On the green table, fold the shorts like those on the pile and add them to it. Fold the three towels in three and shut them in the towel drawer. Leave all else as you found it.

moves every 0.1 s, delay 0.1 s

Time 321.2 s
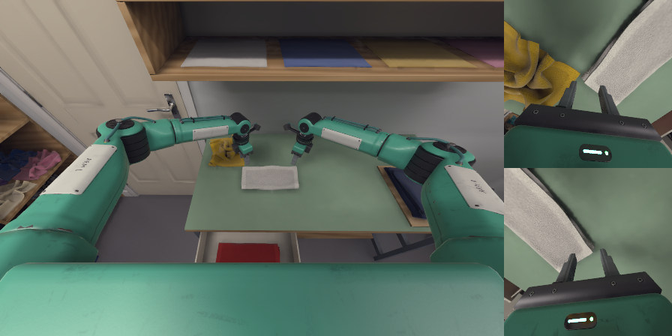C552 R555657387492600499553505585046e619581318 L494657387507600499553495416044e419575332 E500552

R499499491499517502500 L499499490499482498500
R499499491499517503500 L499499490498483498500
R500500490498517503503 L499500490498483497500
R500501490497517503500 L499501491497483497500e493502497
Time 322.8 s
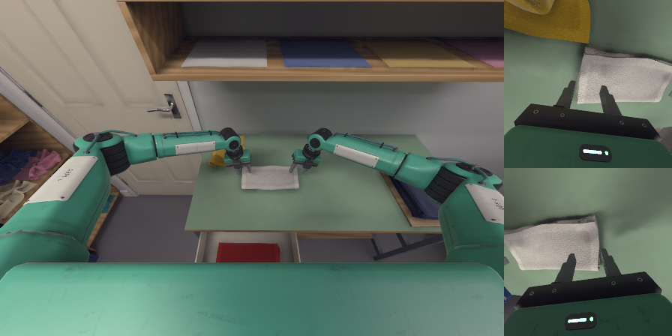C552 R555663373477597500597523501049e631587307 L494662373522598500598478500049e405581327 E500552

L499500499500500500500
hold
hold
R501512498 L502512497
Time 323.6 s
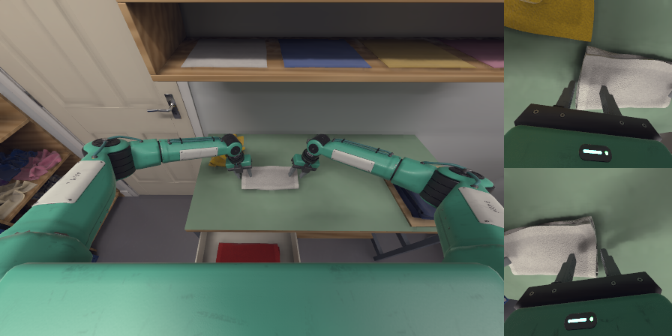C552 R555670372477597500597523501049e629591306 L495671372522598500598478500049e407586326 E500552

R499509498500500500493 L500509498500500500494
R498505499 L501505499500500499500
R497502500500500500489 L502504499500500498493
R497501500500500501500 L503504499
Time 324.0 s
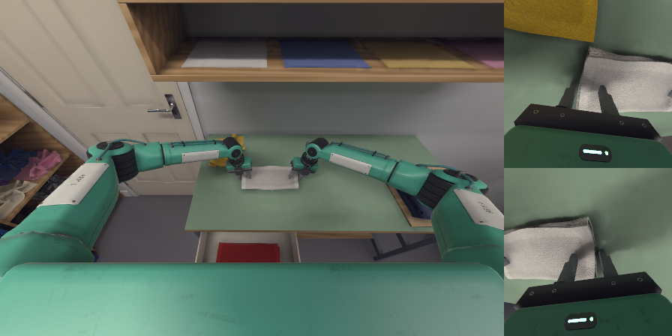C552 R556674373477597500597523500042e628593307 L495674372522598500598478500043e408588326 E500552

R497500500500500501490 L503503499500500499490
R497500500500500502490 L504503499500500498490
R497500499500500502495 L503502499500500498496
R497500499 L504502499500500498500
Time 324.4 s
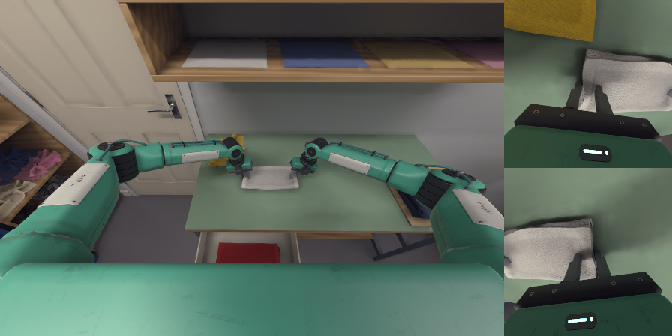C552 R555674373475597500597525500027e628593307 L495674372524597500597476500027e408588326 E500552

R497501499500500500493 L505503499500500498490
R497501499500500501500 L504502499
R498501499500500501493 L502502499500500499492
R498501499 L503503499
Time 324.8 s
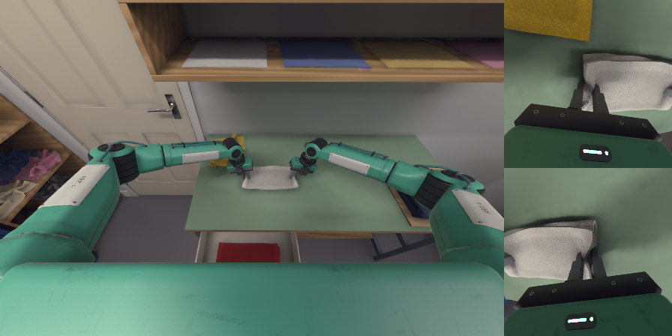C552 R553674373473596500596527501017e628594307 L497674373526597500597474500018e408589326 E500552

R498502499500500501493 L502503499500500499494
R497502499 L503503499500500499494e503501501
R497502499500500501494e498499503 L503503499500500499495e503500501
R496502499500500501494e497499503 L504503499500500499495
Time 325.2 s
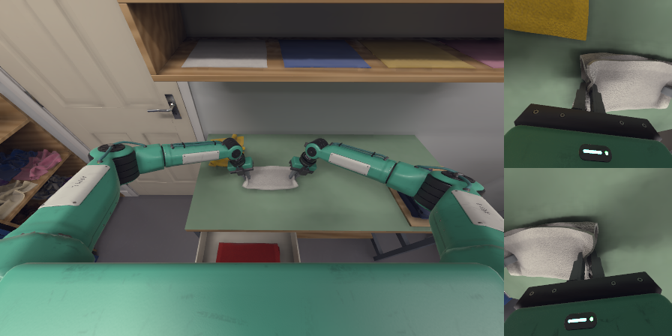C552 R553674373472596500596528501013e628594306 L498674373528596500596472500009e408589326 E500552

R496502499500500501494
L503503499500500499500
hold
hold
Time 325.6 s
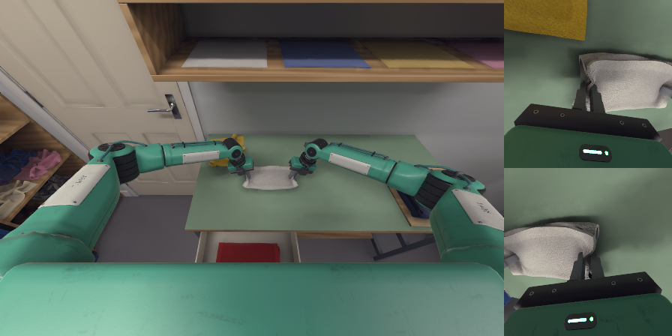C552 R552674373471596501596529501012e628593307 L498674373529596500596471500009e408589326 E500552

R499492497499500502500 L502494498500500498500
R500483496499500503500 L502484496500500497500
R500479494500500503495 L501478494500500496500
R499478491500500503495 L498477491500499496500
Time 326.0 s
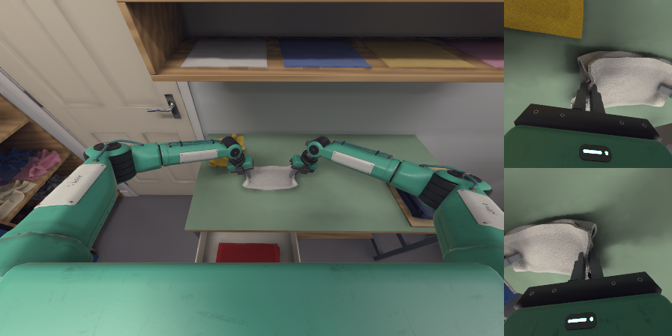C552 R552670372468595500595532500010e629592305 L499670371531595500595469500008e406588325 E500552

R497477485500500503495 L495478485500500497500
R495478478500500502500 L493479478500500498500
R492479468500500502500 L490479469500500498500e476489492
R489481461500500502500 L488481462500500498500e474490490
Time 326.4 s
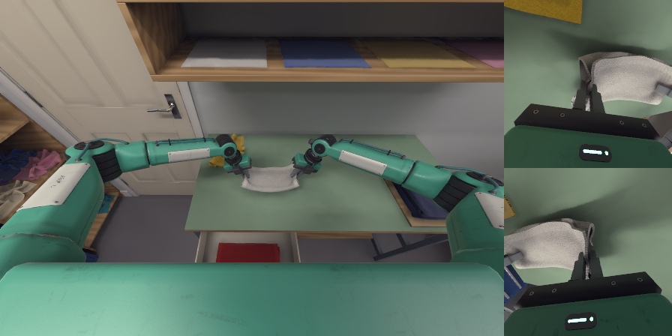C552 R551661364465594500594535500009e635589301 L497661364535594501594465500008e399585323 E500552

R488485457500500502500 L487485458499500498500e472493487
R487490456e511496488 L486490457499500498500e474497485
R486495457e508498490 L485494457e475499484
R485498459499500501500e505502492 L485498458e478501484
